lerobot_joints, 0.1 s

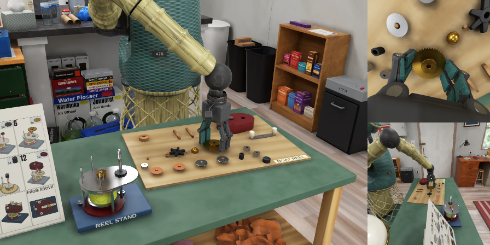R joints 118 -2 51 100 -62 -50 124, 625 197 31, 0 0 -100, -67 -74 0, 70. Torso joints 551. Camera 1755 49 631, -91 3 -42, 3 100 2
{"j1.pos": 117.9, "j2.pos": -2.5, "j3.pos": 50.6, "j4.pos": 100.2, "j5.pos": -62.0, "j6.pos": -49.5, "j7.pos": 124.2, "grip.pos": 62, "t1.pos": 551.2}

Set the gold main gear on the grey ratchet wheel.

{"j1.pos": 118.5, "j2.pos": -2.3, "j3.pos": 50.9, "j4.pos": 100.4, "j5.pos": -61.6, "j6.pos": -49.8, "j7.pos": 124.0, "grip.pos": 54, "t1.pos": 551.3}
